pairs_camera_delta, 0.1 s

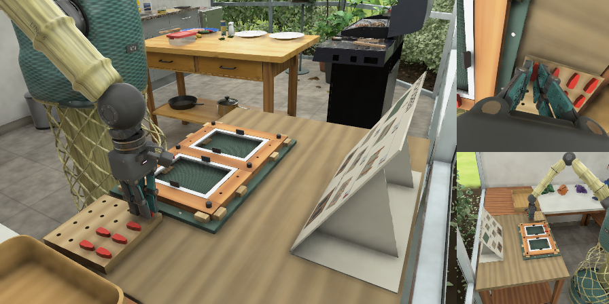R -185 118 733, 5 88 48, -49 44 -75, 13. Base. Camera 493, -5 -88 -48

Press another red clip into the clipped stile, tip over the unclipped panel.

position x=+0 y=-23 z=-7 rotation rx=-0.1 ry=-0.1 rz=+0.0 grip=-13 | base forward=+0 left=+0 turn_left=+0.0
